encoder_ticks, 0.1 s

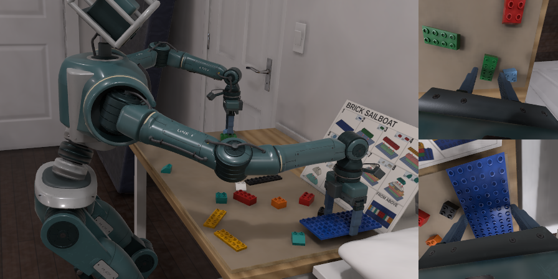R joints 71 39 -52 45 -118 97 -8, 593 -431 51, 1 1 -100, 14 -99 -1, 95. L joints 99 50 -109 82 -83 78 -159, 527 319 61, 0 0 -100, 17 99 0, 46. Torso joints 323. Base. Camera -66 -1416 650, 27 91 -33, 96 -27 5
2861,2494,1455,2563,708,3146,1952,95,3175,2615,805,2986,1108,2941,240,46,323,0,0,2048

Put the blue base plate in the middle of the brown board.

2841,2530,1464,2694,732,3191,1995,85,3175,2615,805,2986,1108,2940,240,46,323,0,0,2048
